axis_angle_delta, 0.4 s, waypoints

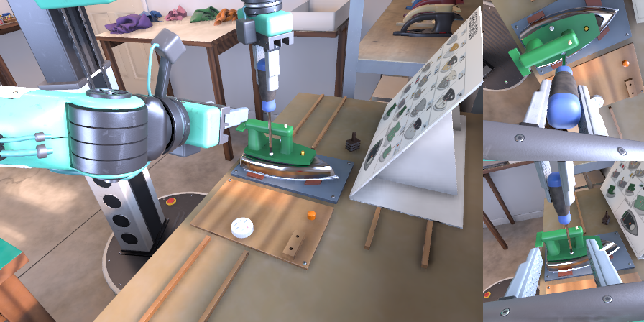R 403 -367 1032, 32 88 -35, 94 -34 -1, 52. L 455 -229 1024, -1 0 -100, 58 -81 -1, 29. Base. Camera 528 -794 1254, -20 79 -58, 98 17 -11

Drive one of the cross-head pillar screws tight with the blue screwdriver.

right position: 0.0 0.0 0.0
left position: -0.1 0.0 -0.5; rotation: 0.00 0.01 1.00 17.1; gripper: 1.8
